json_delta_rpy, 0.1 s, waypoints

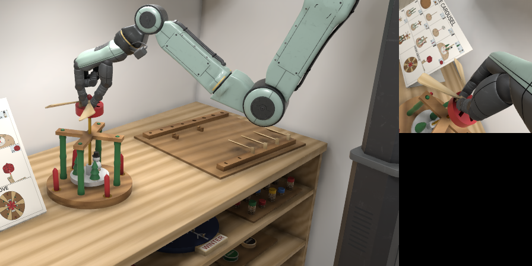R 564 337 264, 14 4 -99, 66 74 12, 0, tips 20 45 148, 22 64 150, 8 54 76, -13 52 67. Base. Camera -594 1102 726, 66 -66 -36, -69 -72 7

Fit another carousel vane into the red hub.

{"arm": {"position": {"x": 1.4, "y": -0.9, "z": -3.5}, "rotation": {"roll": 1.6, "pitch": 3.1, "yaw": -1.7}, "thumb": {"thumb_x": 5.1, "thumb_y": 24.0, "thumb_z": -9.6}, "index": {"index_x": 5.2, "index_y": -24.1, "index_z": -10.9}, "middle": {"middle_x": 0.0, "middle_y": -0.5, "middle_z": 0.8}, "ring": {"ring_x": 0.0, "ring_y": 0.1, "ring_z": 0.0}}, "base": {"forward": -0.1, "left": 0.0, "turn_left": 0.0}}
